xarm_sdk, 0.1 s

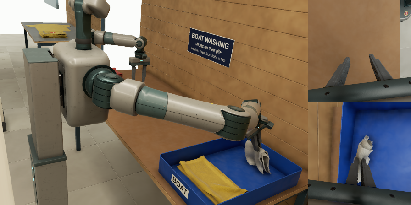R 791 -362 923, 45 1 -89, -89 -1 -45, 8. L 529 436 1011, 0 0 -100, -100 -2 0, 59. Base. Camera -241 -1088 1611, 47 79 -40, 87 -48 8
right.set_servo_cartesian([790.9, -362.0, 923.4, -153.1, 0.1, -89.4])
right.set_gripper_position(56)
left.set_servo_cartesian([529.2, 436.2, 1010.8, -179.9, 0.1, -89.0])
left.set_gripper_position(394)
base.move(0.0, 0.0, 0.0)

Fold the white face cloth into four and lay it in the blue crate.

right.set_servo_cartesian([774.6, -362.3, 916.2, -151.4, -0.1, -89.4])
right.set_gripper_position(33)
left.set_servo_cartesian([529.3, 436.1, 1010.8, -179.9, 0.1, -89.1])
base.move(0.0, 0.1, 0.0)
